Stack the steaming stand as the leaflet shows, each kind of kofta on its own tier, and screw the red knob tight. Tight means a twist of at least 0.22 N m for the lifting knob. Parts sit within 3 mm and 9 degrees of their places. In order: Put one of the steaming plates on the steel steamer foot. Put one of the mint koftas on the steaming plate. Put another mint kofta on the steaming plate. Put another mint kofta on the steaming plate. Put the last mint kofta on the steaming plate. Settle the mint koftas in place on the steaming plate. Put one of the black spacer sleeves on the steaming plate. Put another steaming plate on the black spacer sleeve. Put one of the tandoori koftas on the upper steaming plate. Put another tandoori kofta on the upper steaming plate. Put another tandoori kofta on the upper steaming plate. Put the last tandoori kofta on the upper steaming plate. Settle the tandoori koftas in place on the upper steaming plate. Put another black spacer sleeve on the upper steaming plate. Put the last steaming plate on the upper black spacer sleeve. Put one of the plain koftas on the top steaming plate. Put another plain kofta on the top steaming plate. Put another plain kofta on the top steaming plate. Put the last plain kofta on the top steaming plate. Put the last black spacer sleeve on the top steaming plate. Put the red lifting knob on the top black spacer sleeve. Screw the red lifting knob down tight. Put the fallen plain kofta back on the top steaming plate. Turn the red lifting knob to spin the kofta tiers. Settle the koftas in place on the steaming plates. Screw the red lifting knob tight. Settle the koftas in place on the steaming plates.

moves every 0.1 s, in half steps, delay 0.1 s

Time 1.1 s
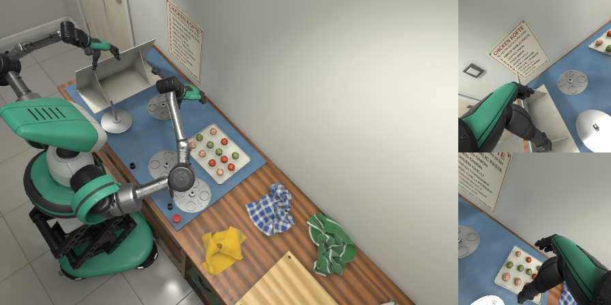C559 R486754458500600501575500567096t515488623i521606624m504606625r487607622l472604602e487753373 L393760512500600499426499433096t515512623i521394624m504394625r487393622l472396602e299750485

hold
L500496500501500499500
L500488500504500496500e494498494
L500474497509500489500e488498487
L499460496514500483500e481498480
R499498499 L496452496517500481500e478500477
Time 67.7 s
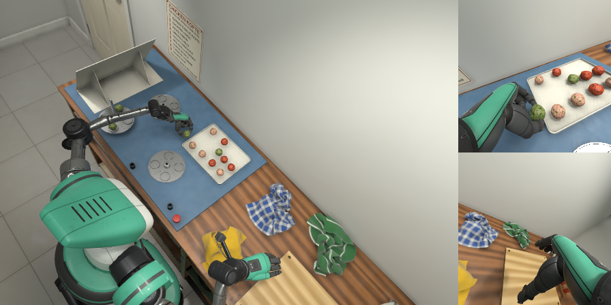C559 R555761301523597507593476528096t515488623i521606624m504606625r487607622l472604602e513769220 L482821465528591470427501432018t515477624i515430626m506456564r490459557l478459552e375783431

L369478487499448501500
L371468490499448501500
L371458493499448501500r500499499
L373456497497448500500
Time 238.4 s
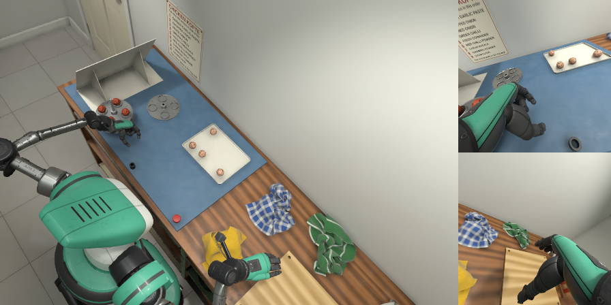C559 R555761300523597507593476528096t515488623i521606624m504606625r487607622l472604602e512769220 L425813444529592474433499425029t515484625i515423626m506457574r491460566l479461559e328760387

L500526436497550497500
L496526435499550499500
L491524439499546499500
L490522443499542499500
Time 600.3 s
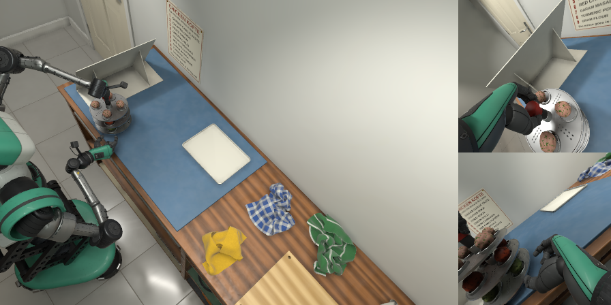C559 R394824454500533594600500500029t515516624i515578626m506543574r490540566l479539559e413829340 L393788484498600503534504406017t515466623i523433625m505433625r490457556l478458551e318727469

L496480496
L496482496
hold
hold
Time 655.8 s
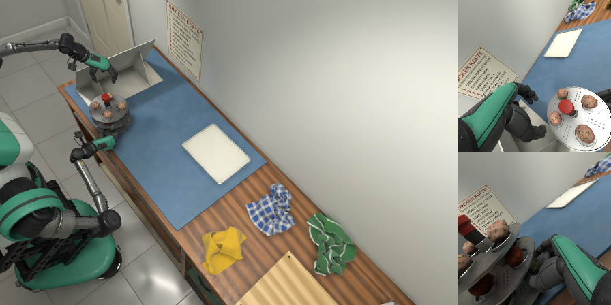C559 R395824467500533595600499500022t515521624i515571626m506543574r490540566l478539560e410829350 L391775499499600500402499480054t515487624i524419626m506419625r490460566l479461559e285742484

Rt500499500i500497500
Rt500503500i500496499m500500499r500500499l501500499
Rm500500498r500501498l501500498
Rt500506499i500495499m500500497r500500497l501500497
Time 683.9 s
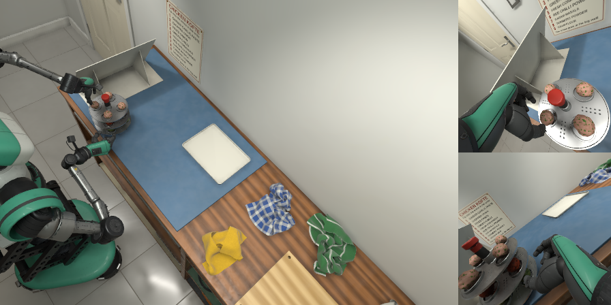C559 R394811453500535594600500500029t515516624i515577626m507543574r490540566l479539559e415827344 L378786484500600499499499400032t515486624i515421626m507457574r491460566l479461559e294732479

R505442514483500500500e503478561 L500454503
R504452527483500500500e500476564 L500474503
R502466540489500500500
R502480551494500500500 L500498500
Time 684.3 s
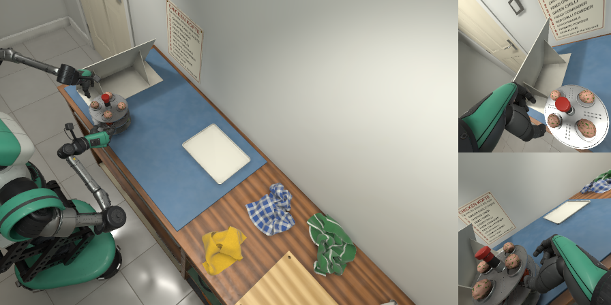C559 R395800455500544590600500500029t515516624i515577626m507543574r490540566l479539559e416823355 L378776484500600499499499400032t515486624i515421626m507457574r491460566l479461559e294730477

R500494555
R500498550
R501498538
R501498521
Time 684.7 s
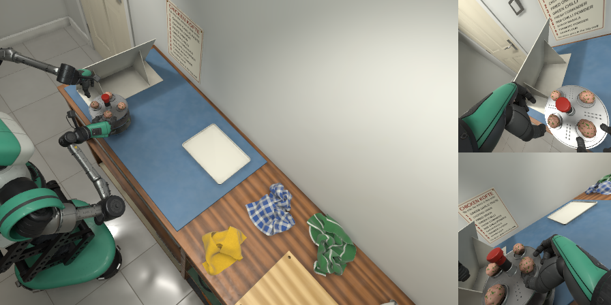C559 R395798466500547588600500501029t515516624i515577626m507543574r490540566l479539559e413820365 L378776484500600499499499400032t515486624i515421626m507457574r491460566l479461559e294730477

hold
hold
R500500497
hold
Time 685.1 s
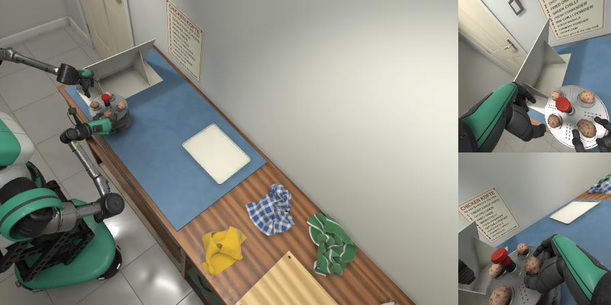C559 R396798469500547588600500500029t515516624i515577626m507543574r490540566l479539559e412820366 L378776484500600499499499400032t515486624i515421626m507457574r491460566l479461559e294730477

hold
hold
L501500504500508500500
L504498507500516500500
L505498511500526500500
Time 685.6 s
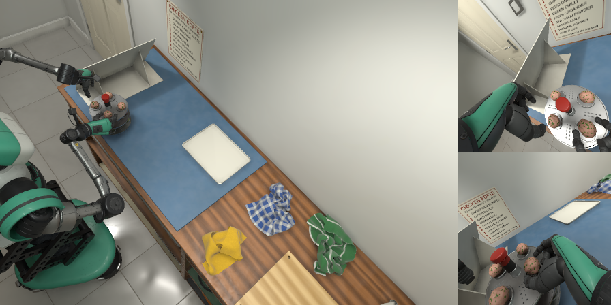C559 R396798468500547588600500500029t515516624i515577626m507543574r490540566l479539559e412820366 L378776484500600499498499400032t515486624i515421626m507457574r491460566l479461559e293730477

L507498513500532500500
L508500514501534499500
L508500514501534499500e476512507
L508500514501534499500
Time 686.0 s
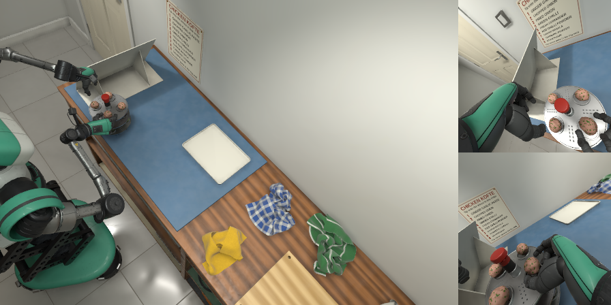C559 R396798468500547588600500500029t515516624i515577626m507543574r490540566l479539559e412820366 L380776487500600499478499402032t515486624i515421626m507457574r491460566l479461559e290733479

L510498513500534500500
L510500513500534500500
L510500513500534500500
L510502513501534499500
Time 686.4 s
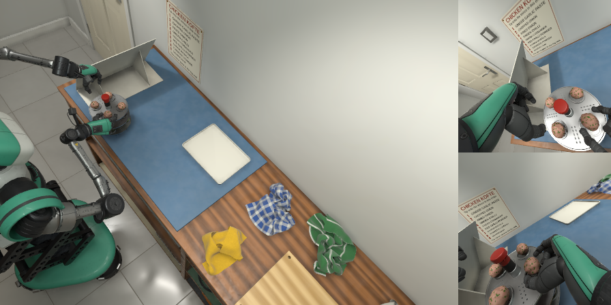C559 R396798468500547588600500500029t515516624i515577626m507543574r490540566l479539559e412820366 L382776490499600500455499411032t515486624i515421626m507457574r491460566l479461559e286736481

L508504511500534500500
L508504511500534500500
L510504513499534499500
L511506512500534497500e489516505
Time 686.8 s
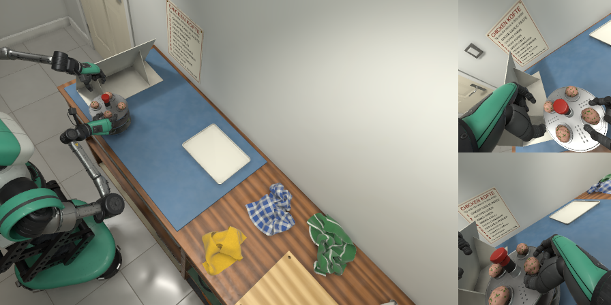C559 R396798468500547588600500500029t515516624i515577626m507543574r490540566l479539559e412820366 L383777492499600500435499424032t515486624i515421626m507457574r491460566l479461559e283740482

L511508512501534499500e490514504
Re504494504 L511510512500536500500e494514506
L511512512500534500500
L513514510499534499500
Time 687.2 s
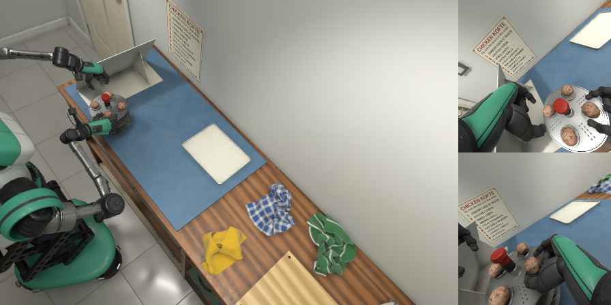C559 R396798468500547588600500500029t515516624i515577626m507543574r490540566l479539559e413820366 L386779495499600500419499442032t515486624i515421626m507457574r491460566l479461559e281743484

R497500500 L513520510501534499500
L511530509500534500500
L511540509500532500500
L510558507499526499500
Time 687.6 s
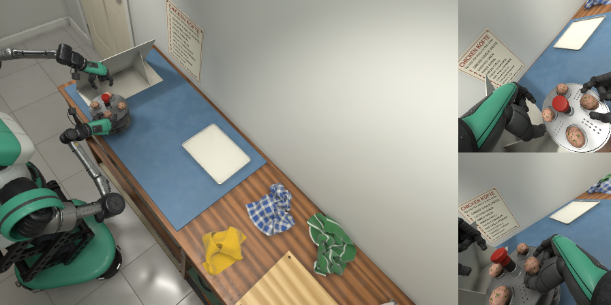C559 R395798468500547588600500500029t515516624i515577626m507543574r490540566l479539559e413819367 L388783497499600500407499463032t515486624i515421626m507457574r491460566l479461559e282747485

L508570506499518499500e497526508
L503566503e497518506
L501550501501504499500e497510503
L500526500e499506501
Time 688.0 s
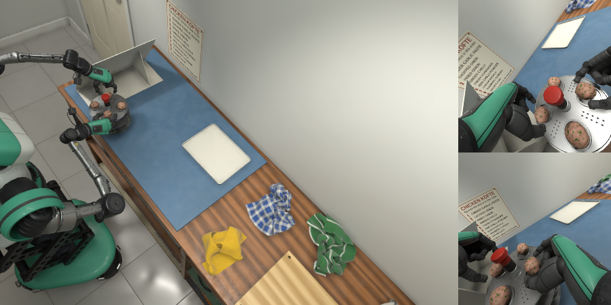C559 R395798469500547588600500500029t515516624i515577626m507543574r490540566l479539559e413819367 L390795498499600500403499476032t515486624i515421626m507457574r491460566l479461559e282752487

L500510497500500500500
hold
Rt500503500i500496500
Rt500505500i500494500
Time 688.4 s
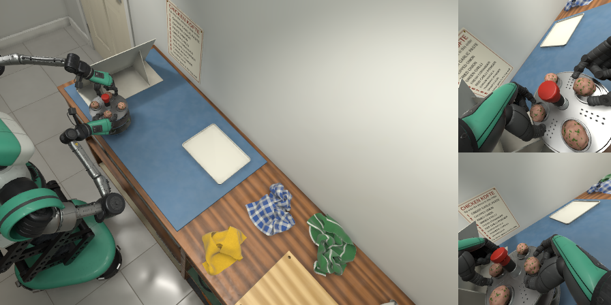C559 R395798469500547588600500500029t515516624i515577626m507543574r490540566l479539559e413819367 L390799498500600500403500476032t515486624i515421626m507457574r491460566l479461559e282753487

Rt500505500i500494500
Rt500505500i500494500
Rt500504500i500494500
Rt500504500i500494500
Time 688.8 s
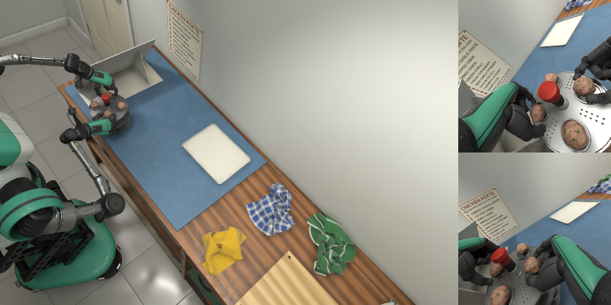C559 R395798469500547588600500500021t515521624i515571626m507543574r490540566l479539559e413819367 L390799498500600500403500476032t515486624i515421626m507457574r491460566l479461559e282753487

Rt500503499i500495499m500500499r500500499
Ri501496499m500500497r500500498l500500498
Rr500500497
Rm500500497l500500497
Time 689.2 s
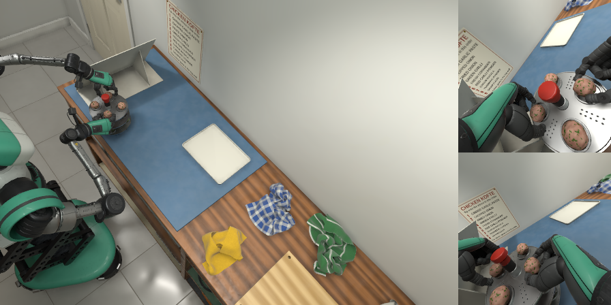C559 R395798469500547588600500500020t515521624i515569626m507543573r490540565l479539559e413819367 L390799498500600500403500476032t515486624i515421626m507457574r491460566l479461559e282753487

hold
Rm500500498r500501498
hold
hold
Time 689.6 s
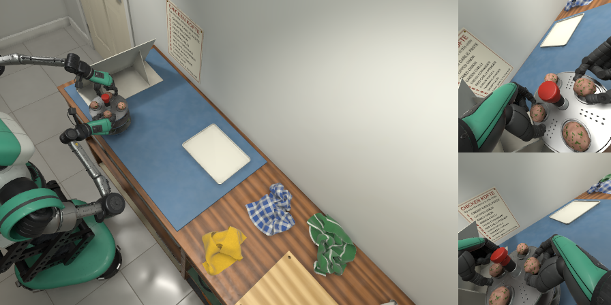C559 R395798469500547588600500500020t515521624i515569626m507543570r490540562l479539556e413819367 L390799498500600500403500476032t515486624i515421626m507457574r491460566l479461559e282753487

hold
hold
hold
hold
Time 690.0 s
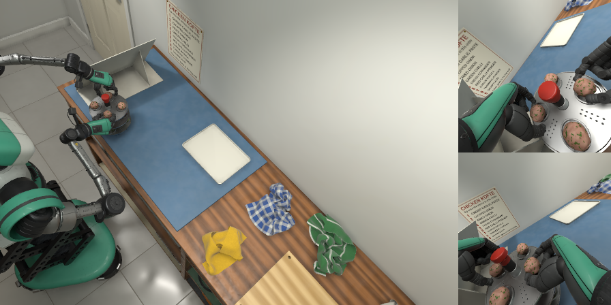C559 R395798469500547588600500500020t515521624i515569626m507543569r490541561l479539556e413819367 L390799498499600500403500476032t515486624i515421626m507457574r491460566l479461559e282753487

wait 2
L500500500
R500498500
R500496500
R499496499
R497496497
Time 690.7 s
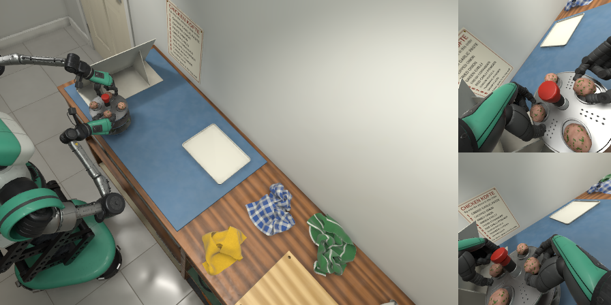C559 R395798469500547588600500500020t515521624i515569626m507543569r490541561l479539556e413819367 L390799498500600500403500476032t515486624i515421626m507457574r491460566l479461559e282753487

R494498497
R494500497t502504500i500497499
R494500497
R496500498
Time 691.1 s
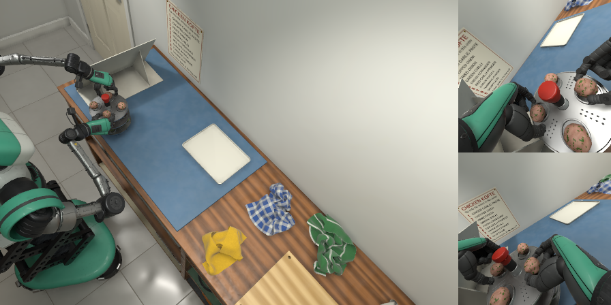C559 R395797468500547588600500501020t515521624i515569626m507543569r490541561l479539556e413819367 L390799498499600500403500476032t515486624i515421626m507457574r491460566l479461559e282753487

R497502500
hold
hold
Rt499503499
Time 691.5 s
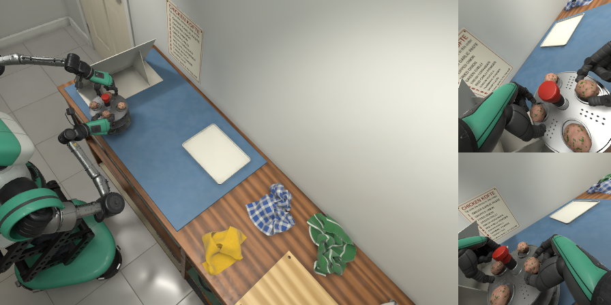C559 R394798468500547588600500501020t516521624i515569625m507543569r490541561l479539556e412820367 L390799498499600500403500476032t515486624i515421626m507457574r491460566l479461559e282753487

hold
R500500500
Rt500503500i500498500 Lt500497500i500503500
Rt500501500i500499500 Lt500495500i500505500
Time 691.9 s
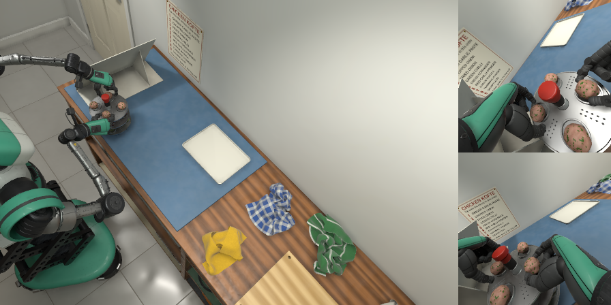C559 R394798468500547588600500500020t515521624i515569625m507543569r490541561l479539556e412820367 L390799498499600500403500476032t515486624i515421626m507457574r491460566l479461559e282753487

Rt501500500i500501500 Lt500495500i500505500
Rt500498500i500501500 Lt500495500i500506500
Rt500498500i500502500 Lt500496500i500506500
Rt500497500i500503500 Lt500496500i500506500
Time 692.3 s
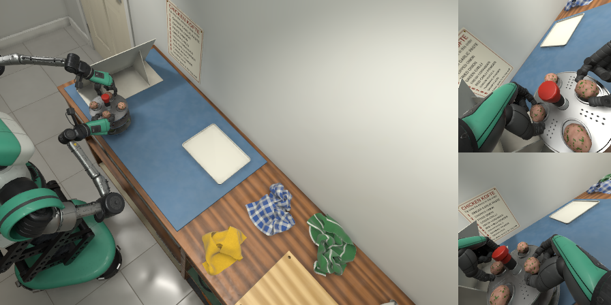C559 R394798468500547588600500500022t515520624i515570626m507543569r490541561l479539556e412820367 L390799498499600500403500476024t515481625i515427626m507457574r491460566l479461559e282753487

Rt500495500i500507500m500500501r500500501l500500501 Lt500495500i500506500
Rt500497500m500500503r500500502l500500502 Lt500496499i500504499m500500499
Rm500500504r500499503 Lm500500497r500500498l500500498
Rr500500502l500500502 Lr500500497
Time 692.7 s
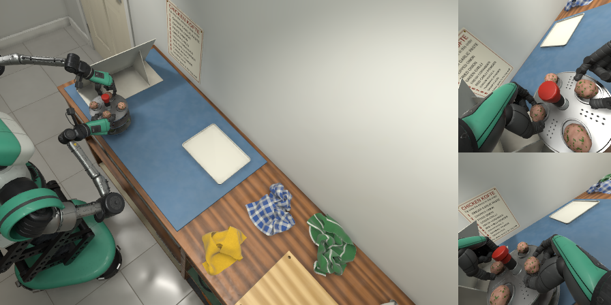C559 R394798468500547588600500500029t515516624i515576626m507543571r490541562l478539557e412820367 L390799498500600500403500476020t515479625i515430626m507457574r491460566l479461559e282753487

Rr500500502 Lm500500497l500500498
Rr500500502
Rm499500501l501500501 Lm500500498r499499498l500499498
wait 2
R499500482 L500498500
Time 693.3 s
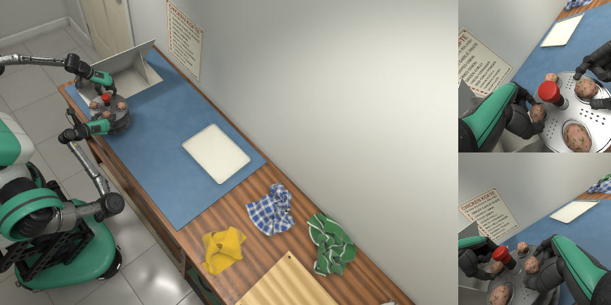C559 R394798468500547588600500500030t515516624i515577626m506543574r490540566l479539559e412820367 L390799498499600500403499476020t515479624i515430626m507457570r490459562l479460556e282753487

R502500465
R510496452499494501500 L501496499
R518492452497488500500
R525492465497482500500e532494441 L503496497
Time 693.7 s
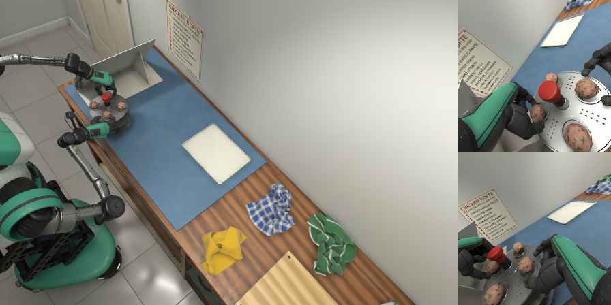C559 R395798463499547588600500502030t515516624i515578626m506543574r490540566l479539559e414821363 L390799498500600500403500476020t515479624i515430626m507457569r490459561l478460556e282753487

R530492479497478500500
R531490489497476500500 L504498499
R531490495496476498500
R531490498496476498500 L503500500
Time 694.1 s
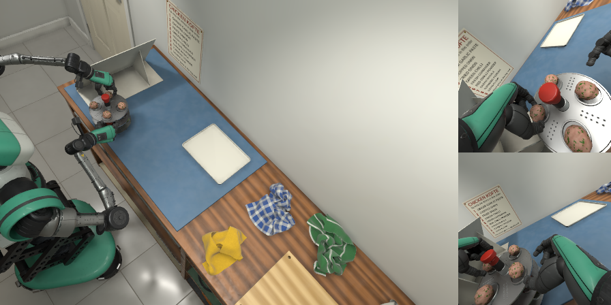C559 R400796457486549586599500516030t515516624i515578626m506543574r490540566l479539559e420819351 L390798498500600500403500476020t515479624i515430626m507457569r490459561l478460556e282752487

R531490501497476500500 L501502499
R530492505499478501500
R528492506499478499500 L500502500
R528494509499476499500
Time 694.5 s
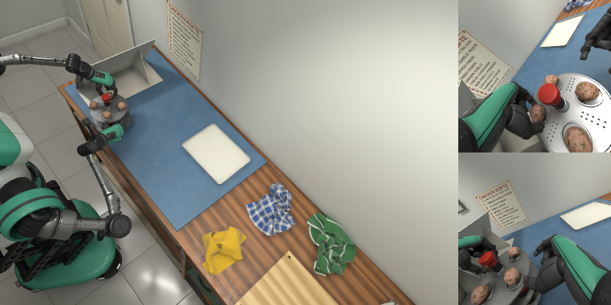C559 R405795457473551582595500532030t515516624i515578626m506543574r490540566l479539559e424816344 L391799498499600500403500476020t515479624i515430626m507457569r490459561l478460556e283752487

R527494510500476500500
R525496512500476500500e517478481
R524498513500476500500
R524500513500478500500
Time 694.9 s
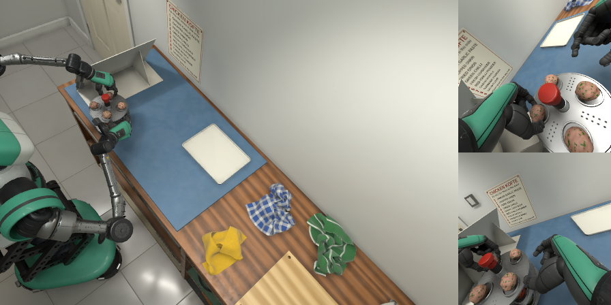C559 R410793459460551576588500547030t515516624i515578626m506543574r490540566l479539559e427813340 L391799498499600500403500476020t515479624i515430626m507457569r490459561l478460556e283752487

R522498515500478500500
R521500516500476500500
R521500519500476500500
R519502520501478501500
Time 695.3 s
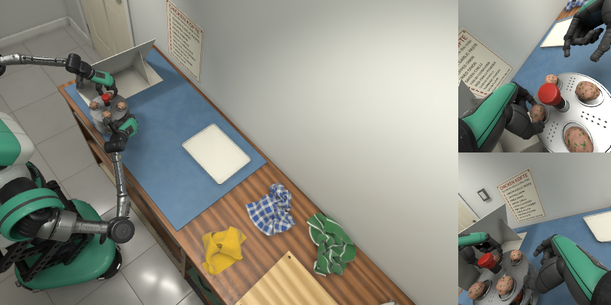C559 R414793462448552568579500561030t515516624i515578626m506543574r490540566l479539559e430809339 L391799498500600500403500476020t515479624i515430626m507457569r490459561l478460556e283752487

R517502520501478501500
R517504520501476501500
R516504523500476500500
R516504523501478501500
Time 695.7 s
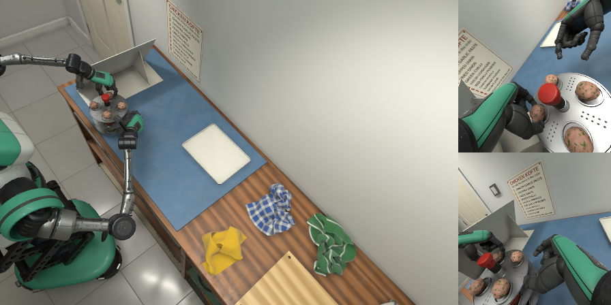C559 R417794466437551559568500573030t515516624i515578626m506543574r490540566l479539559e431807342 L391799498500600500403500476020t515479624i515430626m507457569r490459561l478460556e283752487

R515504524501478501500
R515504524501478501500
R514506526501476501500
R512506524501478501500
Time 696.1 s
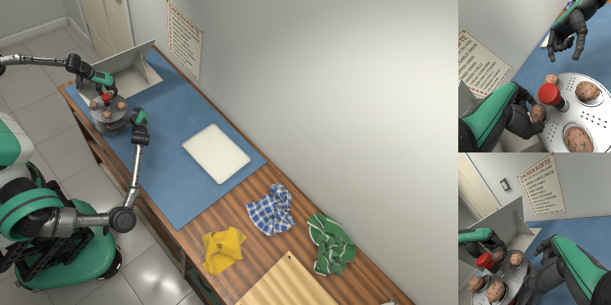C559 R420795471428550548556500583030t515516624i515578626m506543574r490540566l479539559e430805349 L391799498499600500403500476020t515479624i515430626m507457569r490459561l478460556e283752487

R511506526501478501500
R512508527501478501500
R511508529501478501500
R509508524500480503500
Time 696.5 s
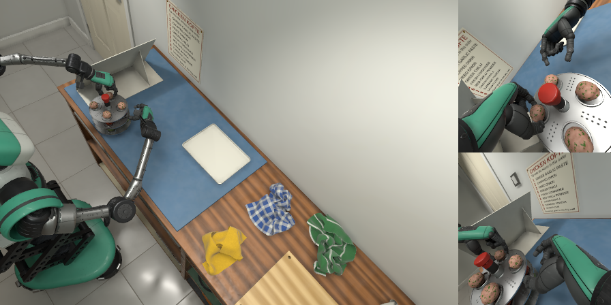C559 R422796476420548536542500591030t515516624i515578626m506543574r490540566l479539559e428804359 L391799498499600500403500476020t515479624i515430626m507457569r490459561l478460556e283752487

R505504520501484501500 Lt500498500
R503502511501490501500 Lt500499500i500501500
Lt500501500i500499500
Lt500501500i500498500
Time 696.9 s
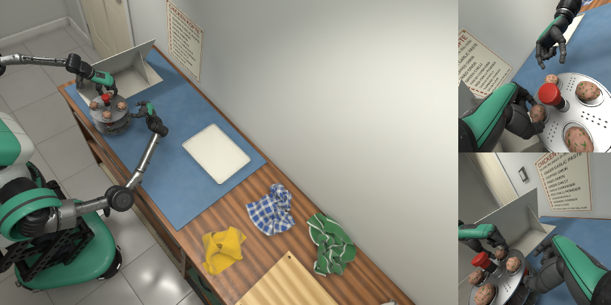C559 R423798479416547527530500595030t515516624i515578626m506543574r490540566l479539559e425800368 L391799498499600500403500476021t515479624i515430626m507457569r490459561l478460556e283752487

Lt500502500i500498500
R500500500 Lt500503500i500497500
Lt500506500i500493500m500500501r500500501l500500501
Li500493500m500500503r500500502l500500502
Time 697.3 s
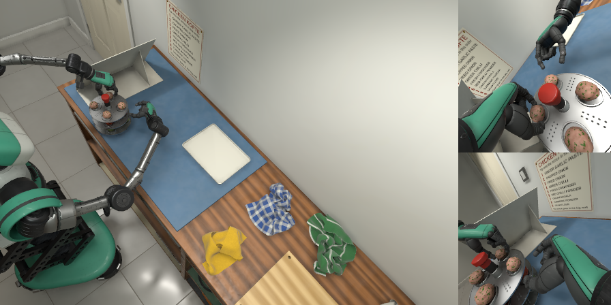C559 R424798479416547527530500595030t515516624i515578626m506543574r490540566l479539559e425800368 L391799498500600500403500476024t515481624i515428626m507457569r490459561l478460556e283752487

Lt500503500m500500504r500501503
Lr500500502l500500502
Lr500500502
Lr500500502
